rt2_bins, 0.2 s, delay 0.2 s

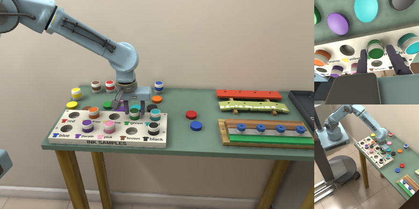R 360 -489 50, 1 0 -100, 20 -98 0, 43. Base. Camera -274 -748 535, 80 20 -56, 24 -97 0

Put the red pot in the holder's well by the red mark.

0 143 142 138 128 127 128 104 128 128 128
